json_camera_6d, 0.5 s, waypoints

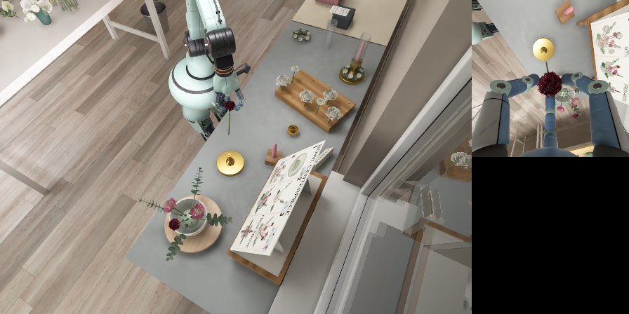R -25 -188 1049, 7 58 81, 11 80 -59, 38, tips 0 -29 146, 25 14 146, -21 12 145. Base. Camera 1236, -7 -50 -87
{"arm": {"position": [-0.025, -0.188, 1.049], "rotation": [0.991, -0.134, 0.006, 0.112, 0.803, -0.585], "gripper": 0.038, "thumb": [0.000, -0.029, 0.146], "index": [0.025, 0.014, 0.146], "middle": [-0.021, 0.012, 0.145]}, "base": [0.000, 0.000, 0.000]}

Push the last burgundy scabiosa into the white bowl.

{"arm": {"position": [-0.116, -0.077, 1.029], "rotation": [0.989, -0.142, 0.030, 0.125, 0.729, -0.673], "gripper": 0.024, "thumb": [0.000, -0.019, 0.143], "index": [0.015, 0.005, 0.141], "middle": [-0.018, 0.008, 0.144]}, "base": [0.000, 0.000, 0.000]}
